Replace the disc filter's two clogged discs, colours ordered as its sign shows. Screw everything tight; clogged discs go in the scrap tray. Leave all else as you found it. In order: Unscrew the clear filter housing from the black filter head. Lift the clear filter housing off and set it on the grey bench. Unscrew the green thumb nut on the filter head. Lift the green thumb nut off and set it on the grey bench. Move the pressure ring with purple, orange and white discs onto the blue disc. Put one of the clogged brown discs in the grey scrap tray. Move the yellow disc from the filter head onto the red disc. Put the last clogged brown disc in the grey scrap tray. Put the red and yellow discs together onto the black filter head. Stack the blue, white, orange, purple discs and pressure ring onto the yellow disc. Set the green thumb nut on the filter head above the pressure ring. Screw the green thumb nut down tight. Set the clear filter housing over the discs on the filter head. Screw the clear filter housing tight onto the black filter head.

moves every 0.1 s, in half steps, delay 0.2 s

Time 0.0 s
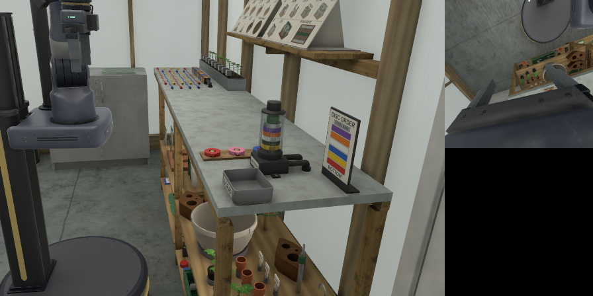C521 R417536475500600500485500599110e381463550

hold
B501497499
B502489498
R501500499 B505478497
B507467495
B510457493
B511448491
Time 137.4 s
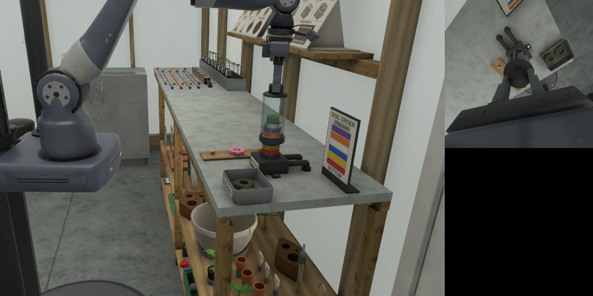C521 R540554500501600500486500401038e457481493

R496524498
R496510498
R499502499
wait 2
R499502499500546500500
R499502499500592500500
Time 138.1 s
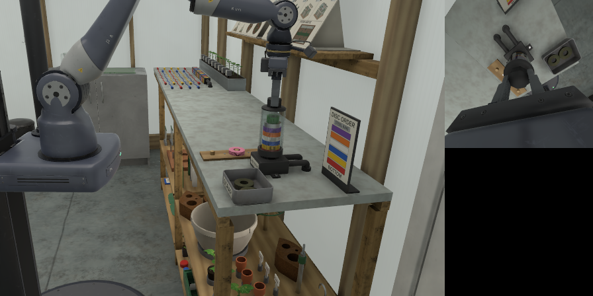C521 R540560500501600500486500401038e458482493

R499502499500612500500
R499502499500612500500
R499502499500614500500
R499502499500614500500
R500502500500614500500
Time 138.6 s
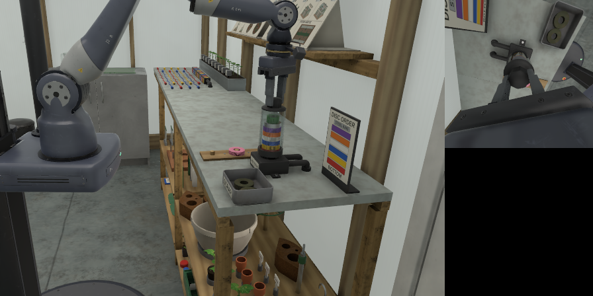C521 R540560500500600500417500444038e458482493

R500502500501614499500
R500502500501614499500
R500502500501614499500
R500502500501614499500
R501502499501614499500
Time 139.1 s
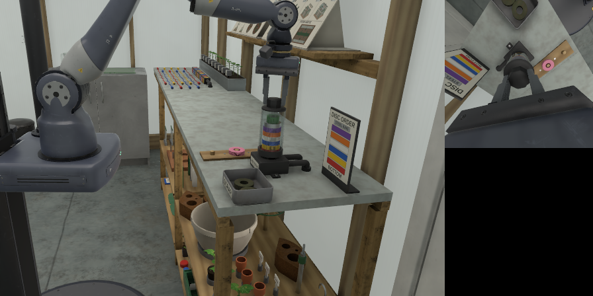C521 R540560500500600499410500543038e458482493

R501502499501612499500
R501502499501612499500
R501502499501614499500
R501502499500612497500
R501502499500614497500
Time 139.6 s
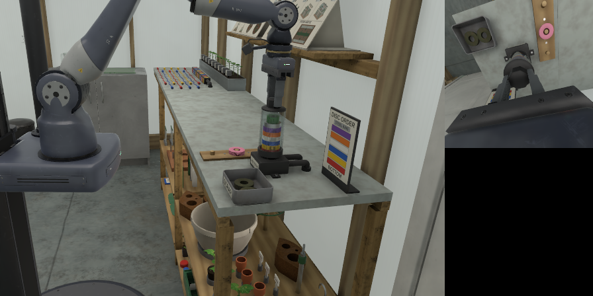C521 R540560500500600500492500600038e458482493

R501502499499612499500
R501502499499612499500
R501500499499614499500
R500500497499614499500
R500500497499616499500
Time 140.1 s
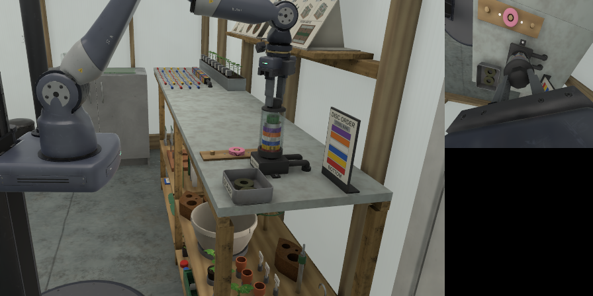C521 R540560501500600500582500558038e458482493

R500500497499614499500
R500500497499612499500
R500498497500610500500
R500498497500612500500
R500498497500612500500
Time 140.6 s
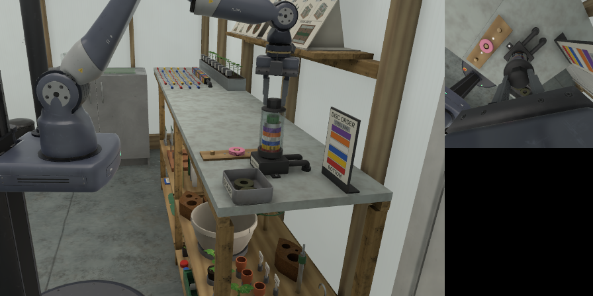C521 R540560501500600500591500458038e458482493

R500498497500606500500
R499498499500566500500
R499498499500526500500
hold
hold
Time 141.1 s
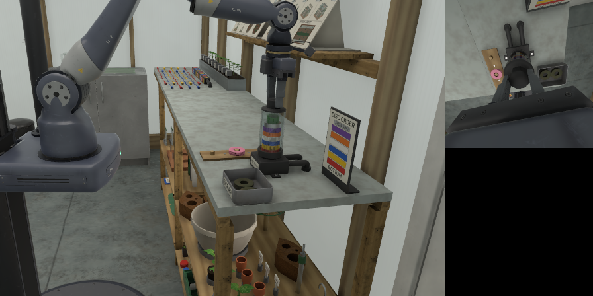C521 R540560500501600500531500405038e458482493

R499498499500498500510
hold
hold
hold
R499498499500492500516
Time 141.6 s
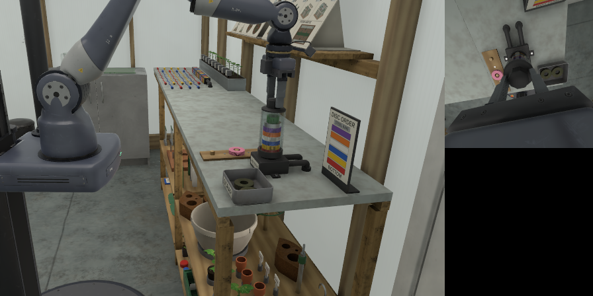C521 R540560500501600500531500405048e458482493

R499498499500454500500
R499498499500410500500
R497498500500390500500
R496498498500386500500
R496498498500386500500
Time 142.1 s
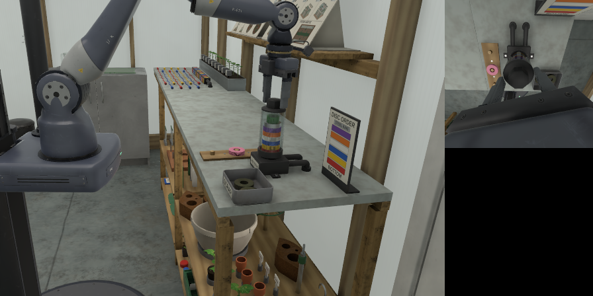C521 R540560500500600500570500428064e458482493

R499498499500384500500
R499500499500386500500
R499500499500386500500
R499498499500384500500
R497498500500384500500
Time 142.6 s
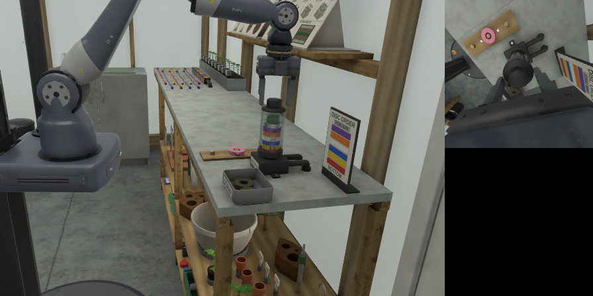C521 R540560500500600500597500526064e458482493

R497498500500384500500
R499498499500384500500
R499498499500386500500
R499498499500386500500
R497498500500384500500
